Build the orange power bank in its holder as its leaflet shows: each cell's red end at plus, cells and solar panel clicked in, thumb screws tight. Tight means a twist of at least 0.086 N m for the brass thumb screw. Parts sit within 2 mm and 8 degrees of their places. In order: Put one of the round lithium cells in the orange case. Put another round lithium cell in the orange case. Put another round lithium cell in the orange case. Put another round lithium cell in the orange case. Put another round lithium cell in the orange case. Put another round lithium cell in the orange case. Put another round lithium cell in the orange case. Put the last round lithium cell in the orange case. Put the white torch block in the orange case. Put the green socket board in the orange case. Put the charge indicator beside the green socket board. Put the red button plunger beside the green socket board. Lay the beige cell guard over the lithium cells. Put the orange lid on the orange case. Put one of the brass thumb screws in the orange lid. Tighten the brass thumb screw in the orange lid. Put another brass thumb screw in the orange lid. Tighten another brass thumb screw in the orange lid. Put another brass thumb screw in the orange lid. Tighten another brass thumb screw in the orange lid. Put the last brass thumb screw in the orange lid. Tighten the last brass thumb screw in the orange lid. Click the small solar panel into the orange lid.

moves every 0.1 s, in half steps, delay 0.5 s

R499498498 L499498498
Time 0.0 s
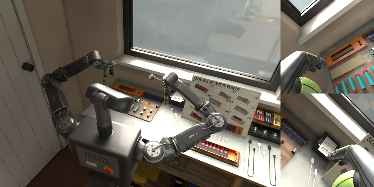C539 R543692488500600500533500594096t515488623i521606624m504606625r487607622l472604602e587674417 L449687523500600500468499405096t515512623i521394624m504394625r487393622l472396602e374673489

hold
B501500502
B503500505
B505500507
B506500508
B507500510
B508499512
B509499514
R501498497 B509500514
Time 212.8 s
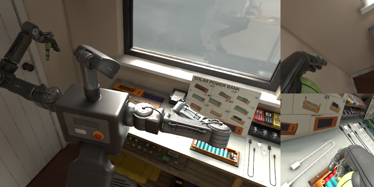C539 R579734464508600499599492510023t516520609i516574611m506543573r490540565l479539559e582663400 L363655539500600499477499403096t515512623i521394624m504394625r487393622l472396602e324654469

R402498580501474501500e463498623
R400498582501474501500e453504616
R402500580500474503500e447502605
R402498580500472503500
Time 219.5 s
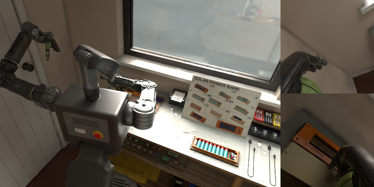C539 R468739558503600503545496589028t516517607i516577608m506544568r490541560l479540554e517682488 L362655540500600499477499403096t515512623i521394624m504394625r487393622l472396602e324655469

R602500410e607496428
R602500407497500500500e600494418
R602502407e597488407
R601500411
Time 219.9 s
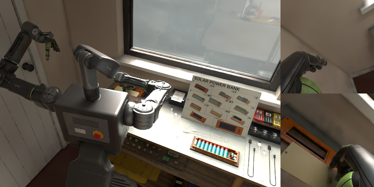C539 R485732543503600503545496589028t516517607i516577608m506544568r490541560l479540554e539680481 L363655540500600499477499403096t515512623i521394624m504394625r487393622l472396602e324655469

R601502411
R601500408497500500500
R601500408
R602498410e547464355
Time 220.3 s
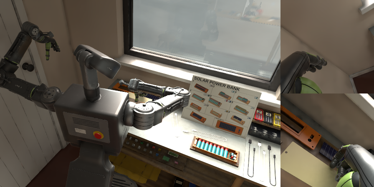C539 R507732524503600503545496589028t516517607i516577608m506544568r490541560l479540554e562678463 L362655540500600499477499403096t515512623i521394624m504394625r487393622l472396602e324655469

R602500410e531458348
R599498413e514454349
R601498411497500500500
R599498413
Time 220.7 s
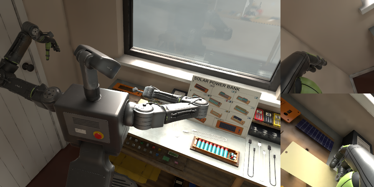C539 R529732505503600502544497590028t516517607i516577608m506544568r490541560l479540554e578675437 L362655540500600499477499403096t515512623i521394624m504394625r487393622l472396602e324655469

R601498411
R601498411
R601498414
R599500415
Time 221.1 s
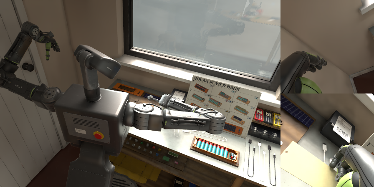C539 R551732486503600501544498590028t516517607i516577608m506544568r490541560l479540554e582665403 L363655540500600499477499403096t515512623i521394624m504394625r487393622l472396602e324655469

R601500414499500501500
R598502414e464448462
R591506421
R583514430499500499500e489458500
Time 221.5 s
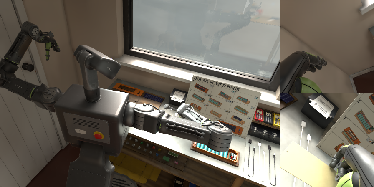C539 R573732467502600500544499590028t516517607i516577608m506544568r490541560l479540554e574655376 L363655539500600499477499403096t515512623i521394624m504394625r487393622l472396602e324655469

R570526443e502478513
R562538448499502499500
R548542460
R534536474
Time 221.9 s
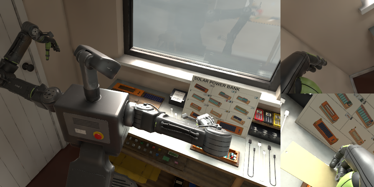C539 R594733449501600499544500590028t516517607i516577608m506544568r490541560l479540554e566643367 L363655539500600499477499403096t515512623i521394624m504394625r487393622l472396602e324654469

R520524486
R507510493
hold
hold
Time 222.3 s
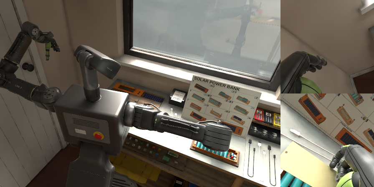C539 R607740438501600499545501589028t516517607i516577608m506544568r490541560l479540554e567644368 L363655539500600499477499403096t515512623i521394624m504394625r487393622l472396602e324655469

hold
hold
R499498504
Rt502504499i500496499r500501499
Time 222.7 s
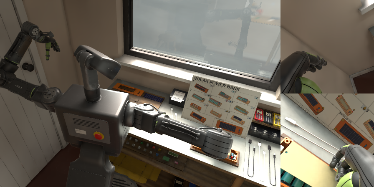C539 R610744435501600499545501590028t516517607i516577608m506544568r490541560l479540554e567648367 L363655539500600499477499403096t515512623i521394624m504394625r487393622l472396602e324655469

R499500504
R499500501
hold
hold
R499506501499498499500
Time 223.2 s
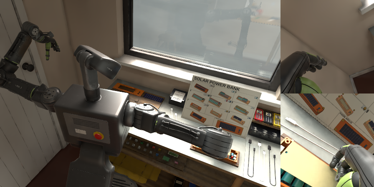C539 R610744436502600499544501590028t516517607i516577608m506544568r490541560l479540554e567647368 L363655539500600499477499403096t515512623i521394624m504394625r487393622l472396602e324655469

R496518501497498497500
R496522501497498497500
R497516500
R500510500
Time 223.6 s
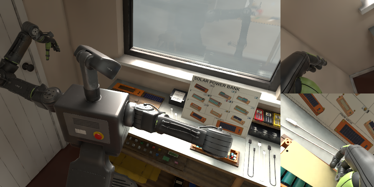C539 R610744436501600499545501590028t517517607i516577608m506544568r490542560l479540554e568647368 L363655539500600499477499403096t515512623i521394624m504394625r487393622l472396602e324655469

hold
hold
hold
hold
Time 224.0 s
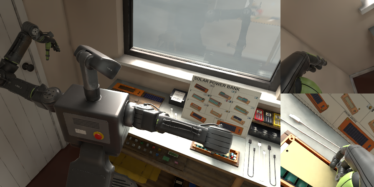C539 R609748436503600497543501590028t517517607i516577608m506544568r490542560l479540554e570647371 L363655539500600499477499403096t515512623i521394624m504394625r487393622l472396602e324655469

R499500499
R499500499499498499500
hold
hold
Rt500503499
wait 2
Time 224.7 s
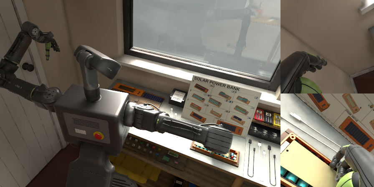C539 R609748436503600497543501590028t517518607i516577608m506544568r490542560l479540554e570647371 L363655539500600499477499403096t515512623i521394624m504394625r487393622l472396602e324655469

R500500500t500501500i500498500
Rt501500500i500499500
Rt500498501i500502502
Rt500497501
hold
R500502500i499502502
R500496500i499503501
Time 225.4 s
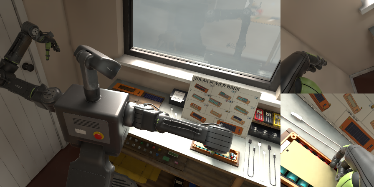C539 R609748436504600496542502591028t517518607i516578608m506544568r490542560l479540554e570647371 L363655539500600499477499403096t515512623i521394624m504394625r487393622l472396602e324655469

R500484500i499503501
R501474501t500498501
R500470500t499499501i500499499m500500503r500500502l500500502
R499476501m500500505r500500503
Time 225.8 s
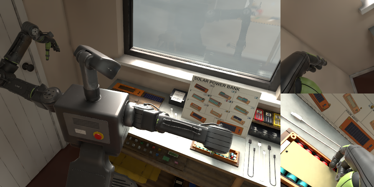C539 R609748436504600496542502591029t517517607i516578609m506544568r490542560l479540554e570647371 L362655539500600499477499403096t515512623i521394624m504394625r487393622l472396602e324655469

Rt499500500m500500505r499500503
Rm500500504l500500502
Rr500500502
Rr500500502l500500502
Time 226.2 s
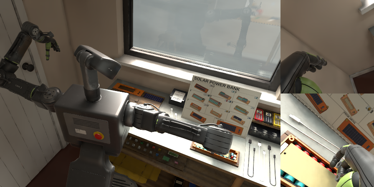C539 R609744435504600496543502591033t517514608i515581610m506544568r490542560l479540555e568645369 L363655539500600499477499403096t515512623i521394624m504394625r487393622l472396602e324655469

Rt500500501i500501502m500500501
R500498500t501496507i501506509m499501511
Rt502487514i502516515m499509532
Rt499479513i506522512m499537547r500499501l500499501
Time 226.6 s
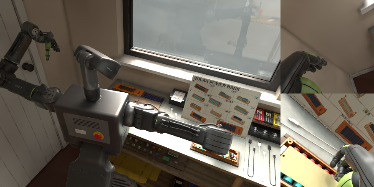C539 R609743436504600496542502591032t516514608i515580609m506543574r490541563l478540557e567645368 L363655539500600499477499403096t515512623i521394624m504394625r487393622l472396602e324655469

Rt498480507i506515506m501560538
Rt499487502i505508501m501546519
Ri503503499m501529502l501500500
Rt500497499m501511499r500500501
hold
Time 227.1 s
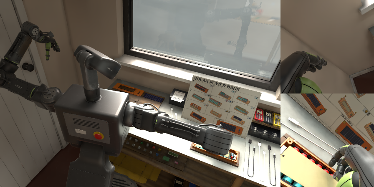C539 R609742435504600496542502591048t517506619i516592622m505546597r490541565l478540558e567645368 L363655539500600499477499403096t515512623i521394624m504394625r487393622l472396602e324655469

Rt499499500m500503500
hold
hold
hold
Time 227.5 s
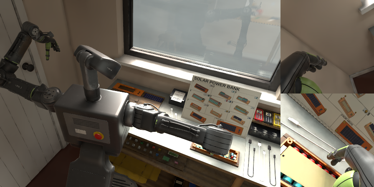C539 R609742435504600496542502591096t516489623i523603625m506601625r490541565l478539559e567645368 L363655539500600499477499403096t515512623i521394624m504394625r487393622l472396602e324655469

hold
hold
hold
R493478510t500507501i501498500m500495500
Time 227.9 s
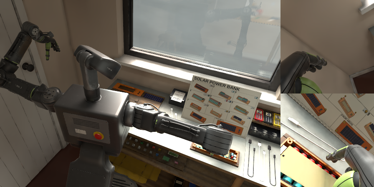C539 R609742435504600496542502591096t515488623i523602626m506606625r490541566l479540559e567645368 L363655539500600499477499403096t515512623i521394624m504394625r487393622l472396602e324655469

R482460521
R466464537m500495500
R451476553500498500500m500496500e504484513
R440484564501498501500i500503498
R430490580501500501500i500504498
R419496591t500505501i500506498m500498500r500500499
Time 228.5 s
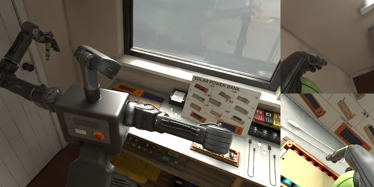C539 R607738437504600496543502590091t515493624i523597627m506602625r490541566l479540559e567641369 L363655539500600499477499403096t515512623i521394624m504394625r487393622l472396602e324655469

R416498597t500500501i501506498m500499500r500499500
R416498597
R416498597501502501500t500498500m500501500
R413498597
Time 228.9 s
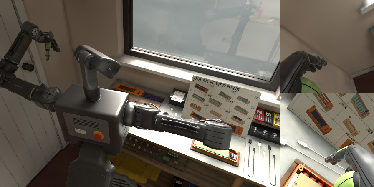C539 R595735451504600497542502591087t515495624i523595627m506599625r490541566l479540559e568644370 L363655539500600499477499403096t515512623i521394624m504394625r487393622l472396602e324655469

R415498596r500501500
R415500596i500504498
R415500596503500500500i500504498
R413498597i500504498e506544631
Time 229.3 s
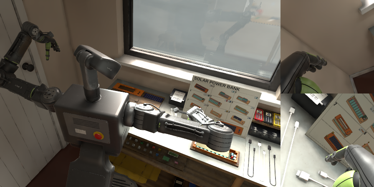C539 R576734472504600497543501590087t515495625i524597627m506598625r490540566l479540559e577656383 L363655539500600499477499403096t515512623i521394624m504394625r487393622l472396602e324655469

R415498596i500504498
R415498596501500501500i500504498
R413500594
R415498593
